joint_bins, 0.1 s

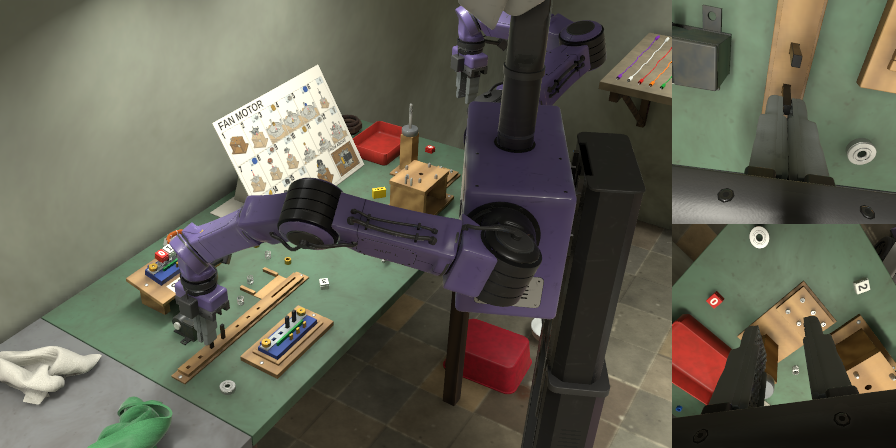R joints 67 138 101 96 75 101 74, 126 -704 1041, 0 0 -100, -56 83 0, 32. L joints 108 2 30 64 -21 -62 113, 600 106 871, 0 0 -100, -90 44 0, 5. Torso joints 783. Base. Camera 159 1236 1916, 13 -82 -55, -99 -15 -1

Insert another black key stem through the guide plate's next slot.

128 128 128 128 128 128 128 87 137 129 129 135 131 125 130 0 128 128 128 128
